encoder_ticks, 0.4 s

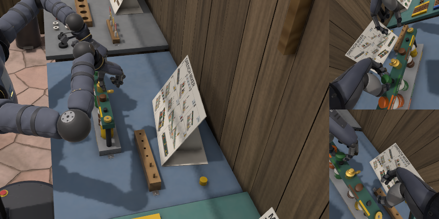R joints 103 40 -82 118 -105 80 -120, 494 -72 272, 0 1 -100, 94 35 1, 41, tips 15 19 125, 24 74 125, 6 75 126, -10 40 66, -21 40 59. L joints 107 53 -96 123 83 -59 34, 469 114 223, 0 0 -100, -75 66 0, 20, tips 15 -28 124, 25 -62 126, 6 -63 124, -10 -42 56, -22 -42 51. Torso joints 667. Base. Camera 315 -1221 1129, 26 72 -64, 96 -29 5
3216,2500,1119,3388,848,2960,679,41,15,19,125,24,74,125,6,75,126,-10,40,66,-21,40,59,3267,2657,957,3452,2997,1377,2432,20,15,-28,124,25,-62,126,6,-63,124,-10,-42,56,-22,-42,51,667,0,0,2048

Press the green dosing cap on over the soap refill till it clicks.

3195,2719,1148,3411,895,2940,526,41,15,18,125,24,74,125,6,75,125,-10,40,66,-21,39,60,3247,2645,946,3451,2956,1385,2465,5,18,-52,115,22,-48,121,6,-53,120,-11,-42,57,-22,-42,51,667,0,0,2048
